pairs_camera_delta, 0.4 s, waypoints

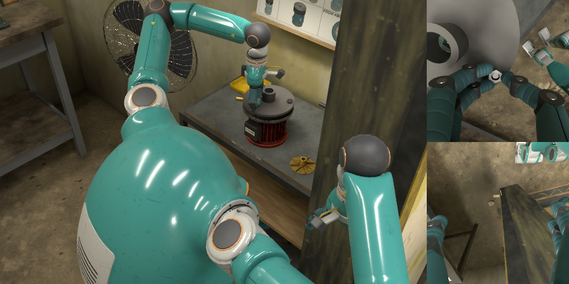R 239 199 856, 3 75 66, -53 -55 64, 126, tips 0 -75 146, 12 74 147, -12 74 147. L 125 -116 1400, 2 75 66, -20 65 -73, 8, tips 0 12 145, 12 -14 146, -12 -11 146. Base. Camera 1024, -3 -75 -66

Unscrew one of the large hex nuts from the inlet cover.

R: position x=+0 y=+0 z=+0 | L: position x=+1 y=+1 z=-1 rotation rx=-0.7 ry=-17.7 rz=-15.8 grip=-8 thumb thumb_x=+0 thumb_y=-5 thumb_z=-2 index index_x=+0 index_y=+4 index_z=-1 middle middle_x=+0 middle_y=+5 middle_z=-1 | base forward=+0 left=+0 turn_left=+0.0
